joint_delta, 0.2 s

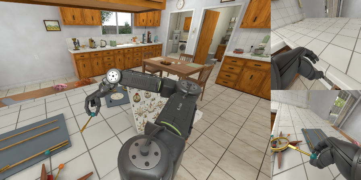R joints 87 119 -78 117 117 -61 2, 334 -451 233, 0 38 -92, 100 0 0, 15, tips 13 24 104, 20 51 105, 5 52 105, -8 35 49, -17 32 46. L joints 70 52 -75 100 57 -56 80, 602 181 115, 5 -48 -88, -95 -30 10, 32, tips 13 -17 105, 20 -61 105, 5 -62 105, -8 -34 55, -18 -33 50. Torso joints 797. Base. Head -80 29. Camera 70 -91 575, 16 -86 -48, -98 -18 0

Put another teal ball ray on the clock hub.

R500499500500500500501485t500512497i499495498m500495498r500500500l501500500 L500500500499500500500499t499501500i500500500m500500500r500500500l500500500 B507511430
